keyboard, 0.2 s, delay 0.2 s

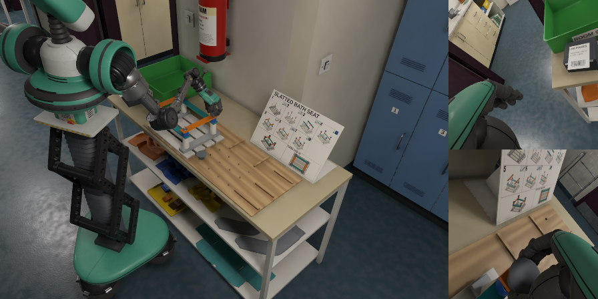R -40 1046 1527, 1 100 1, 91 0 -42, 28, tips 15 24 124, 24 68 125, 6 66 124, -10 42 56, -22 41 51. L -824 890 1701, 0 100 -1, -34 -1 -94, 96, tips 15 12 123, 21 -106 124, 4 -106 125, -13 -107 122, -28 -104 102. Base. Camera 1220, 1 65 76, 100 -2 0

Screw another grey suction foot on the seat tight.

R> z5 thumb 0 -2 0 index 0 2 0 middle 0 1 0
